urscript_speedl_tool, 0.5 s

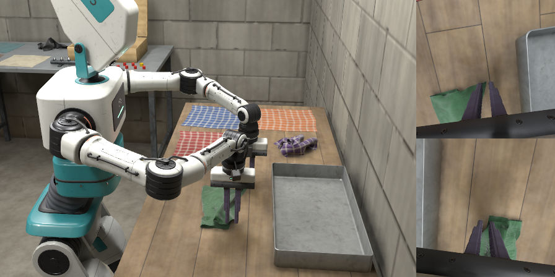R 73 846 1290, 0 100 0, -99 0 11, 16. L 132 846 1508, 0 100 0, 99 0 -10, 16. Base. Camera 876, 0 41 91, 100 0 0

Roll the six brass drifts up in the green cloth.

speedl(in_tool([0.037, -0.028, -0.046, 0.01, -0.20, 0.00]), a=5) # right
rq_move(223) # right
speedl(in_tool([0.030, 0.009, -0.053, 0.00, -0.20, 0.00]), a=5) # left
rq_move(222) # left
set_base([0.000, 0.000, 0.000])
